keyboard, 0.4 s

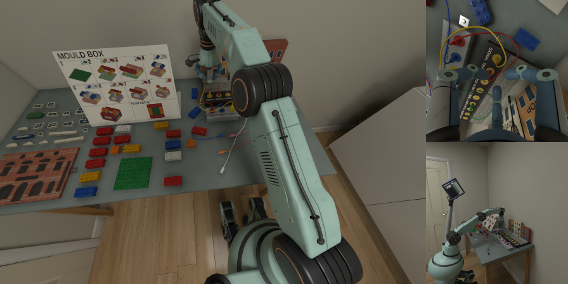R -17 434 577, 0 100 -1, -6 1 100, 30, tips 0 -23 132, 20 12 132, -20 12 133. Base. Camera 552, 0 87 50, 100 0 0

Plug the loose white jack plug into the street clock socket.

> d9 s57 e12 x10 thumb 0 6 -2 index -7 -5 -3 middle 7 -5 -3
